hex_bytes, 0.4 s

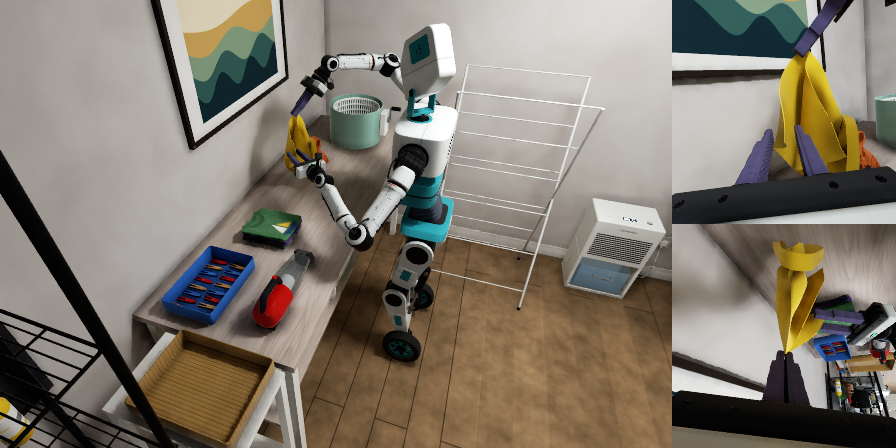R -184 708 1664, -60 70 -40, 55 0 -83, 2. L -190 854 1570, -54 -4 84, 84 0 54, 36. Base. Camera 1111, 0 62 78, 100 0 0

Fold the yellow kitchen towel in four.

800800800800800800F787FE801808800800800FFF800800800
